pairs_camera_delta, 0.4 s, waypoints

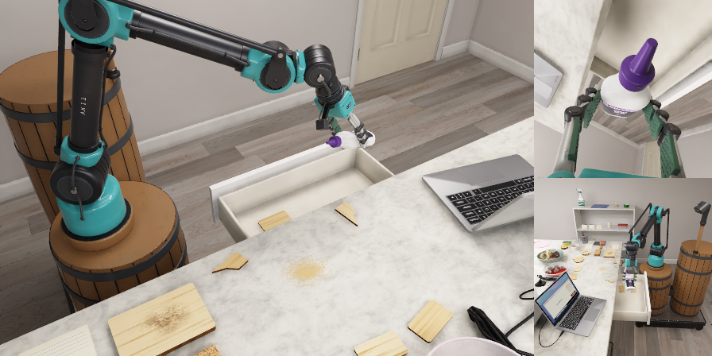R 222 -106 1235, 42 57 70, -71 -28 65, 64. Camera 969, -1 -76 -65

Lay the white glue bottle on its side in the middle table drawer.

position x=+19 y=+90 z=+123 rotation rx=+21.6 ry=+16.4 rz=+1.6 grip=-10
